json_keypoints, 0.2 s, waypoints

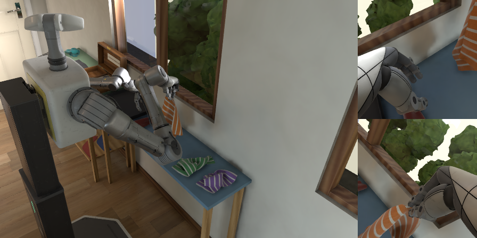R 573 -15 323, 19 7 -98, 92 34 20, 0, tips 16 39 136, 26 52 135, 8 54 137, -11 46 60. L 543 190 152, -9 -33 -94, -97 26 0, 40, tips 14 -23 134, 26 -79 135, 7 -79 135, -11 -44 71. Base. Camera -283 -1148 1137, 52 65 -56, 79 -61 3
{"right": {"points": [550.4, -23.2, 440.6, 564.0, -18.1, 321.1, 582.4, -11.4, 325.1], "thumb": [16.5, 39.1, 136.1], "index": [25.8, 52.5, 135.2], "middle": [8.0, 53.8, 136.7], "ring": [-10.8, 46.3, 59.9]}, "left": {"points": [553.4, 229.8, 264.8, 514.1, 198.1, 151.9, 572.0, 182.8, 151.9], "thumb": [14.0, -22.7, 134.0], "index": [25.9, -78.6, 135.4], "middle": [7.2, -79.0, 135.1], "ring": [-10.6, -43.6, 71.5]}, "base": [0.0, 0.0, 0.000]}

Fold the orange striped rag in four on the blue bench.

{"right": {"points": [550.5, -23.2, 440.6, 563.8, -18.2, 321.0, 582.7, -11.3, 325.2], "thumb": [18.5, 58.1, 130.2], "index": [23.5, 45.4, 132.9], "middle": [6.3, 45.4, 132.4], "ring": [-10.8, 46.3, 59.8]}, "left": {"points": [553.4, 229.8, 264.8, 513.9, 198.1, 152.0, 572.0, 182.8, 152.0], "thumb": [13.8, -22.2, 134.0], "index": [26.1, -78.9, 135.9], "middle": [7.2, -79.0, 135.0], "ring": [-10.6, -43.6, 70.7]}, "base": [0.0, -0.1, 0.000]}
